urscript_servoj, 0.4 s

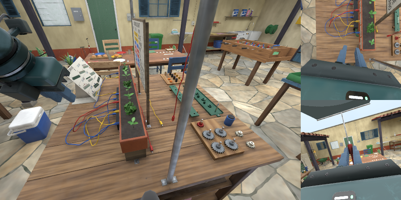R joints 136 37 -83 77 55 -41 49, 562 -180 861, 92 24 30, 25 -97 0, 13. L joints 132 63 -93 133 -81 92 -110, 372 222 408, 51 1 -86, 0 -100 -1, 25. Torso joints 484. Base. Head 0 35. Camera 119 -1 579, 81 0 -58, 0 -100 0
servoj([2.3774, 0.6527, -1.4436, 1.3411, 0.9630, -0.7195, 0.8622]) # right
rq_move(224) # right
servoj([2.3077, 1.1040, -1.6209, 2.3269, -1.4179, 1.6102, -1.9212]) # left
rq_move(196) # left
set_torso([0.484])
set_base([0.000, 0.000, 0.0000])
set_head([-0.0018, 0.6180])

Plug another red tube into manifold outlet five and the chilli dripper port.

servoj([2.3803, 0.6495, -1.4434, 1.3423, 0.9617, -0.7242, 0.8644]) # right
rq_move(254) # right
servoj([2.3089, 1.1107, -1.6199, 2.3301, -1.4172, 1.6106, -1.9238]) # left
set_base([-0.057, 0.044, -0.1320])
